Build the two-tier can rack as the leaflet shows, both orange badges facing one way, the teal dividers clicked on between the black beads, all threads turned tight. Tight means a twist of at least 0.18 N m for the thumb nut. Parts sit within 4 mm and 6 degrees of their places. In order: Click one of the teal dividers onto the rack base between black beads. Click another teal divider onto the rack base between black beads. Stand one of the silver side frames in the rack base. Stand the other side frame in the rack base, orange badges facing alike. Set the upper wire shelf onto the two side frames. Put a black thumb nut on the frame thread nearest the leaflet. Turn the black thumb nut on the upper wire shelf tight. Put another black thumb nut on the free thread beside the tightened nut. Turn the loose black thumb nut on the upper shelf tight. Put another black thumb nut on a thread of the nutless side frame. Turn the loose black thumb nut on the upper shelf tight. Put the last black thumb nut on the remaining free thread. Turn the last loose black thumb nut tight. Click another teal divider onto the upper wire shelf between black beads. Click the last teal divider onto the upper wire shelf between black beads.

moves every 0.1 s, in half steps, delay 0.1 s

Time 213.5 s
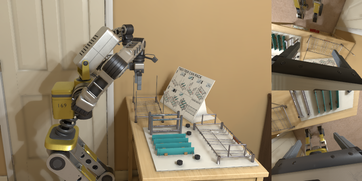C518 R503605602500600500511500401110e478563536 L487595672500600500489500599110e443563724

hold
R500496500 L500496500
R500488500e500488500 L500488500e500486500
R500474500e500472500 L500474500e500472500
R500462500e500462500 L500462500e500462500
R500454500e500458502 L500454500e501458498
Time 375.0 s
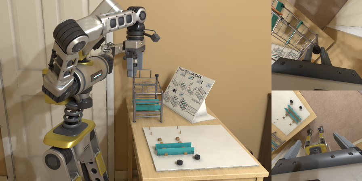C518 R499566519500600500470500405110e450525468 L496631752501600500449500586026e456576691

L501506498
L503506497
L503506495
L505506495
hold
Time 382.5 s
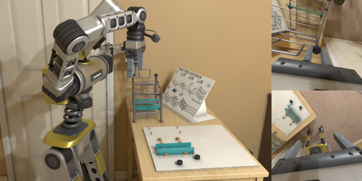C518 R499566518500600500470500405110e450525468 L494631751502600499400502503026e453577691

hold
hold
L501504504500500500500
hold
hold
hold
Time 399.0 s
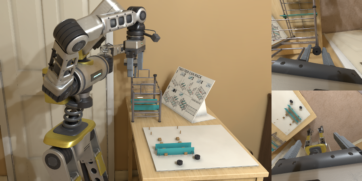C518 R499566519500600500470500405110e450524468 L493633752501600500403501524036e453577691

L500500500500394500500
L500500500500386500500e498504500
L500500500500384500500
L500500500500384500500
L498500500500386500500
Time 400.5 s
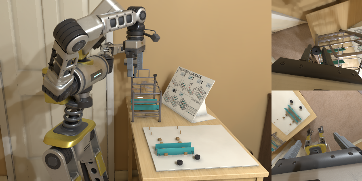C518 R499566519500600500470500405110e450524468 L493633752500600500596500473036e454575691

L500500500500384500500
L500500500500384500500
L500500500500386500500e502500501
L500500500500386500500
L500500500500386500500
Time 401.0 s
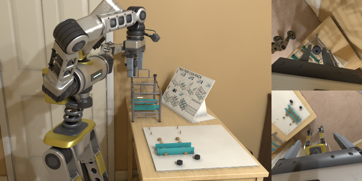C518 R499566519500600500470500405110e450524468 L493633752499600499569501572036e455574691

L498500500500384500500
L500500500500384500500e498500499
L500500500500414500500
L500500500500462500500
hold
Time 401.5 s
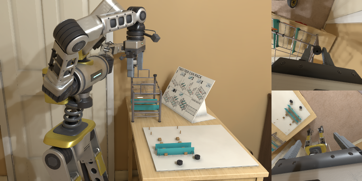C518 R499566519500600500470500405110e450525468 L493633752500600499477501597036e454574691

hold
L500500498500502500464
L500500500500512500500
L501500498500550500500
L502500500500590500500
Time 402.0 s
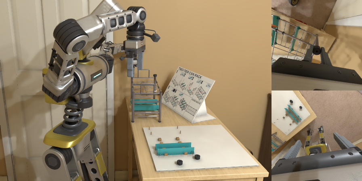C518 R499566519500600500470500405110e450524468 L493633752500600500476500597026e454574691

L500500500498610500500
L500500500500614500500e500510502
L500500500500616500500
L500500500500616500500
L502500500500616500500
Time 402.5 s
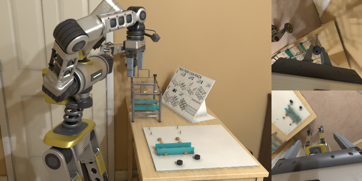C518 R499566519500600500470500405110e450524468 L493633752500600500567500574026e454575691

L502500501500616500500
L502500501500616500500e500504498
L502500501500616500500
L502498501500616500500
L502498501500616500500e500506500
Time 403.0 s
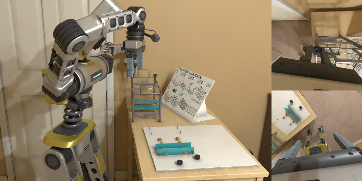C518 R499566519500600500470500405110e450525468 L493633752500600500597500475026e454575691

L502498500502616500500
L502498500502616500500
L502498500500616500500
L502498500500616500500
L502498500500616500500e500508500
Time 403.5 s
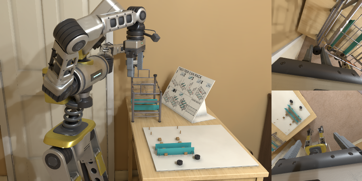C518 R499566519500600500470500405110e450524468 L493633752500600500522500403026e453575691

L501498498500616500500
L501498498500616500500
L501498498500616500500
L501498498500616500500
L501498498500616500500e498508499
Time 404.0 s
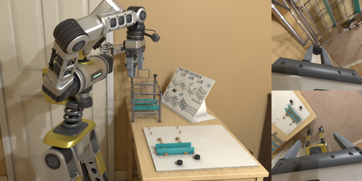C518 R499566519500600500470500405110e450524468 L493633752500600500424500435026e453576691

L501498496500616500500
L501498496500608498500
L501498496500568498500
hold
hold
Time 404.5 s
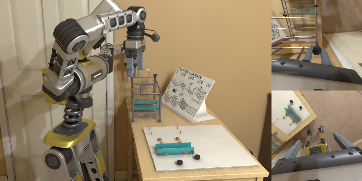C518 R499566519500600500470500405110e450524468 L493633752500600500403500523026e453577691

hold
L500498498500500500500
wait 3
L500500500500500500500
hold
hold
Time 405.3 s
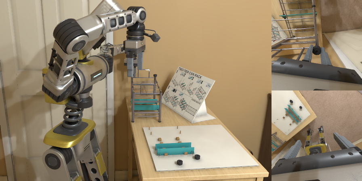C518 R499566519500600500470500405110e450524468 L493633752500600500403500526026e454577691

hold
L500498498500496500511
L501498498500486500500
L501498498500448498500
L500498498500408500500
L498500500500388500500
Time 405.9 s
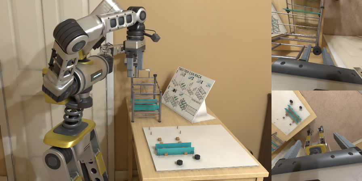C518 R499566519500600500470500405110e450524468 L493633752501600500400501498037e453576691

L500502500500384500500e498504500
L500500500500384500500
L500500500500384500500
L500500500500386500500
L500500500500386500500
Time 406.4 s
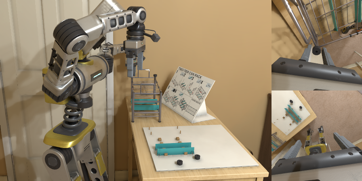C518 R499566519500600500470500405110e450524468 L493633752500600501455501411037e453576691

L500500500500386500500e502502501
L500500500500386500500
L500500500500384500500
L500500500500384500500
L500500500502384500500e498498500
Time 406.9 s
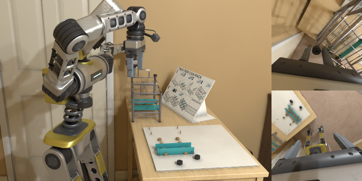C518 R499566519500600500470500405110e450524468 L493633752499600500558500418037e454575691

L500500500502384500500
L500500500500384500500
L500500500498386500500e506502499
L500500500500386500500
L500500500500386500500
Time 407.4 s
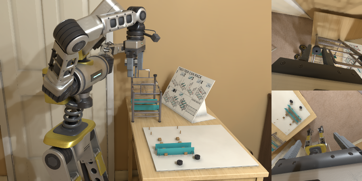C518 R499566519500600500470500405110e450525468 L493633752499600500599501513037e454574691

L498500500500386500500
L500500500500384500500e502500501
L500500500500384500500
L500500500500384500500
L500500498500384500500
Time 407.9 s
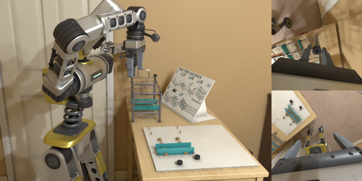C518 R499566519500600500470500405110e450524468 L493633752500600500535500594037e454574691

L500500500500392500500e498502499
L500500500500434500500
L500500500500476500500
hold
L500500500
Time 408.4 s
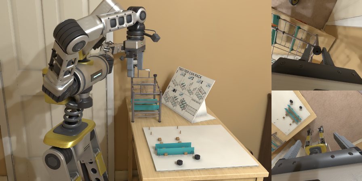C518 R499566519500600500470500405110e450525468 L493633752500600500472500596037e454573691

L500500500498502500464
L500500500498504500500
L502500500500512500500
L502500500500550500500
L502500500500590500500
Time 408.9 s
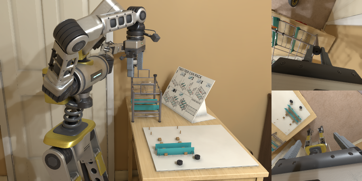C518 R499566519500600500470500405110e450525468 L493633752500600499481501598026e455573691

L502500500500608500500
L501500498500614500500
L501500498500616498500e494510501
L501500498500616500500
L501500498500618500500
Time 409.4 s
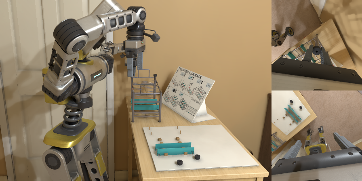C518 R499566519500600500470500405110e450524468 L493633752499600500575501567026e454574691

L501500498500618500500
L501500498500616500500
L501500498498616500500
L501500498498616500500e500508500
L501500498500616500500
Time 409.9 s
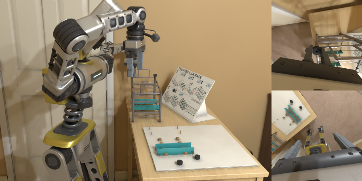C518 R499566519500600500470500405110e450524468 L493633752499600501593501464026e454574691

L501500498500616500500
L501500498500616500500
L500500498500616500500e499506502
L500500500500616500500
L502500500500618500500
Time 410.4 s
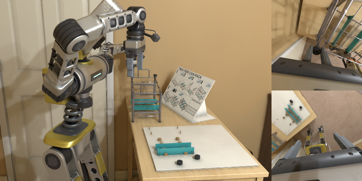C518 R499566519500600500470500405110e450524468 L493633752500600501511501401026e453575691

L502500500500618500500
L502500500500618500500e500510500
L500500500500616500500
L502500500500616500500
L502500500500616500500
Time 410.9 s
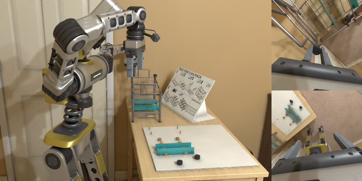C518 R499566519500600500470500405110e450524468 L493633752501600500416501445026e453577691

L502500500500616500500
L502500500500608500500
L502500500500568500500
hold
L502500500500504500500
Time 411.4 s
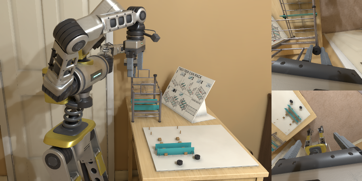C518 R499566519500600500470500405110e450524468 L493633752501600499403501526026e454576691

hold
hold
L502500500500498500511
L502500500500488500500e498508499
L500500500500448500500
L498500500500406500500
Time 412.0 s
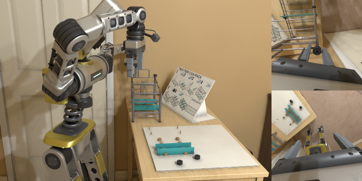C518 R499566519500600500470500405110e450524468 L493633752501600500403501524037e454577691

L498500500500386500500
L500500500500384500500e498500500
L500500500500384500500
L500500500500384500500
L498500500500386500500
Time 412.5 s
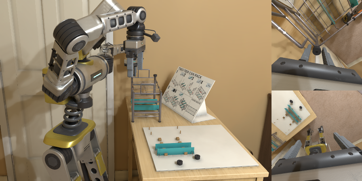C518 R499566519500600500470500405110e450524468 L493633752501600500428501431037e453576691

L500500500500388500500e498502499
L500500500500386500500
L500500500500384500500
L500500500500384500500
L500500500500384500500e502502501
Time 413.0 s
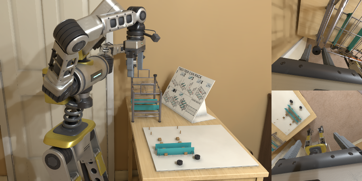C518 R499566519500600500470500405110e450525468 L493633752500600501527501404037e453575691

L500500500500384500500
L500500500500384500500
L500500500500386500500
L500500500500386500500
L500500500500384500500e505504503
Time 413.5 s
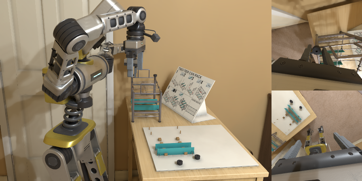C518 R499566519500600500470500405110e450524468 L493633752500600500598501479037e454574691

L500500500500384500500
L500500500500386500500
L500500500500386500500
L500500500500384500500
L500500500498384500500e504502499
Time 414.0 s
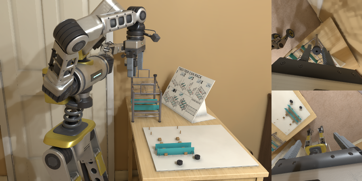C518 R499566519500600500470500405110e450524468 L493633752500600500564500577037e454574691

L500500500500386500500
L500500500500394500500
L498500499500432500500
hold
L500500500500496500500
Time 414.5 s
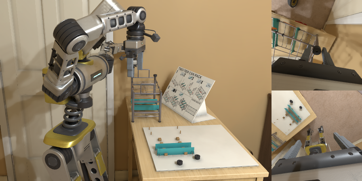C518 R499566519500600500470500405110e450524468 L493633752500600499476501597037e454573691

hold
hold
L500500500500504500464
L500500500500512500500
L500500500500550500500
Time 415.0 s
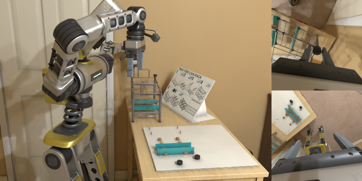C518 R499566519500600500470500405110e450524468 L493633752500600499475501597035e454573691

L502500500500590500500
L502500500500608500500e500512502
L500500500500614500500
L500500500500616500500
L500500500500616500500
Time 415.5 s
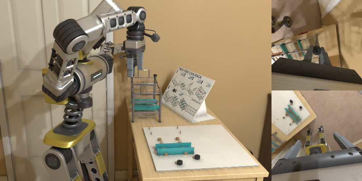C518 R499566519500600500470500405110e450525468 L493633752500600500551500586024e454574691

L502500500500614500500
L502500500500614500500
L502500500500616500500e498506500
L500500500500616500500
L500500500500616500500
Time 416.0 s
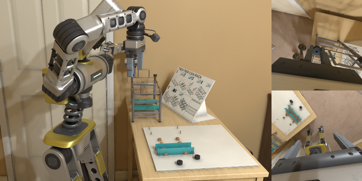C518 R499566519500600500470500405110e450524468 L493633752499600500600501495024e454575691

L502500500500616500500
L502500500500614500500e500506502
L502500500500616500500
L502500500500616500500
L502500500500616500500
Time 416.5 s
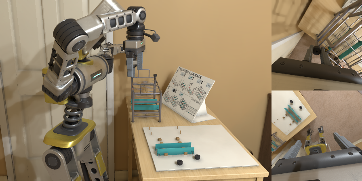C518 R499566519500600500470500405110e450524468 L493633752500600500542500409024e453575691

L502500500500616500500e498506499
L502500500500610500500
L502500500500584500500
L502500500500558500500
L500500500500476500500
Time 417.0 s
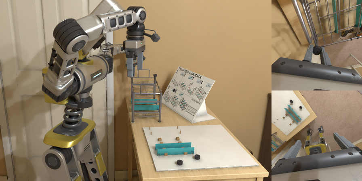C518 R499566519500600500470500405110e450524468 L493633752500600500450500413024e453576691

hold
hold
hold
hold
L500500500500514500500
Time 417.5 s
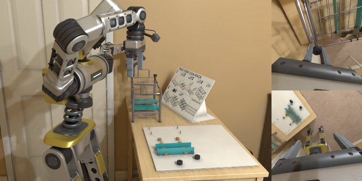C518 R499566519500600500470500405110e450524468 L493633752500600500458500409024e453575691

L500500500500532500500
L500500500500538500500
L500500500500532500500
L500500500500520500500
hold
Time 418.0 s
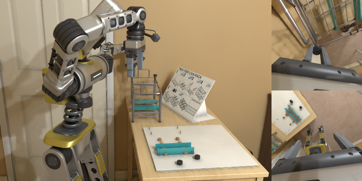C518 R499566519500600500470500405110e450524468 L493633752500600500440500420024e453575691

L500500500500498500500
hold
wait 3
L500500500500518500500
L500500500500536500500
L500500500500540500500
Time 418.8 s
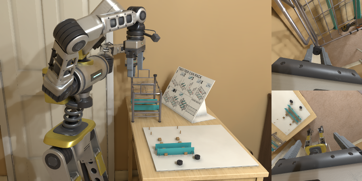C518 R499566519500600500470500405110e450524468 L493633752500600500437500422024e453575691

L500500500500532500500
L500500500500498500500
hold
hold
hold
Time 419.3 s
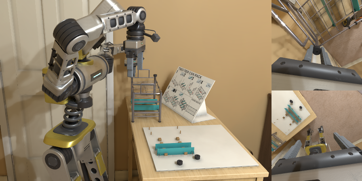C518 R499566519500600500470500405110e450524468 L493633752500600500428500431024e454575691

hold
L500500500500518500500
L500500500500536500500
L500500500500540500500
L500500500500532500500
hold
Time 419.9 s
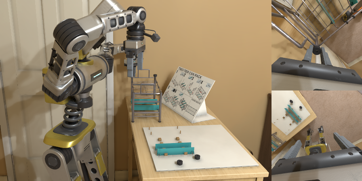C518 R499566519500600500470500405110e450524468 L493633752500600500417500444026e454575691

L501500498500508500500
hold
hold
hold
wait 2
L500500498500502500521
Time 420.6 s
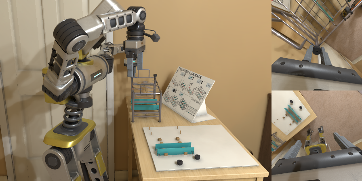C518 R499566519500600500470500405110e450524468 L493633752500600500413500450026e454575691

hold
L500500500500502500500
hold
L500488500
L500466500
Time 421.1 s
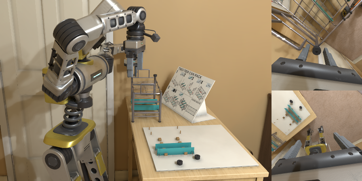C518 R499566519500600500470500405110e450524468 L493633752500600500413500451047e454575691

L501438496500498500500
L504412484500496500500
L516416459500488500500e474472494
L531446424500476500500
L539474402500468500500
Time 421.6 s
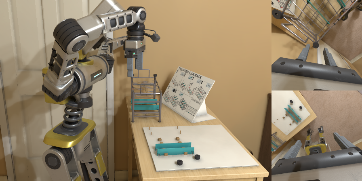C518 R499566519500600500470500405110e450524468 L494616748500600500415500447047e451568690

L544490388500464500500
L547498381498462500500
L548502379498462499500e483500496
L548502379498462499500e498502500
L550500378498462500500e513500503
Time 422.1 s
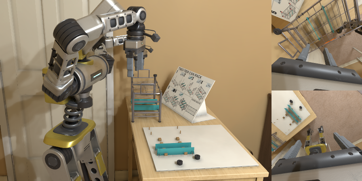C518 R499566519500600500470500405110e450524468 L507612718500600501437501423047e441566688

L550502378498462500500
L550502378498462500500
L548500377498462499500
L546502379500462498500
L549504381500462500500e572520509
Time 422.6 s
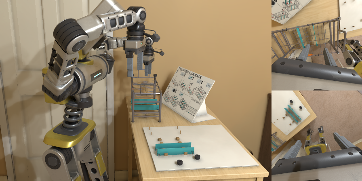C518 R499566519500600500470500405110e450524468 L520612685500600500467500405047e448565690

L549508381498462500500
L549514383498462500500
L546526386498462500500
L544536388500462498500
L543544390500462498500
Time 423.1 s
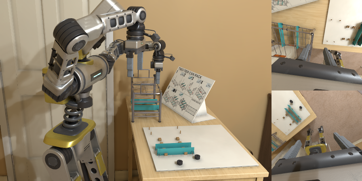C518 R499566519500600500470500405110e450524468 L533616653500600500502500400047e473572690

L543550392500464500500
L543554392498466500500
L545556392498468499500
L543554392500466500500
L543554392500466500500
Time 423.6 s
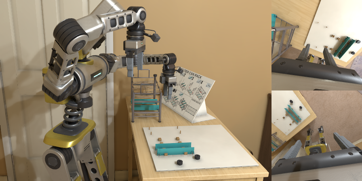C518 R499566519500600500470500405110e450524468 L546630623500600500534500406047e500588678

L543554392500466498500
L541554393500466498500e561538413
L543554392500466498500
L546554394500466498500
L545554392500466498500
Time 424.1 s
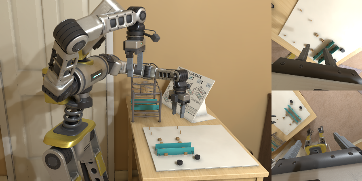C518 R499566519500600500470500405110e450524468 L557645593500600501563501422047e520600653

L545554392500466498500
L546554394498466499500
L544552396498468499500
L540546405500470498500
L533540419500474498500
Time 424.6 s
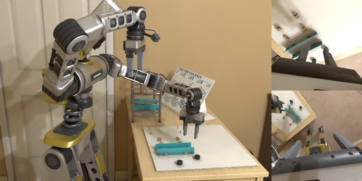C518 R499566519500600500470500405110e450524468 L570659564500600500584501445047e527607622

L525528442500482498500
L518518465500488498500
hold
hold
hold
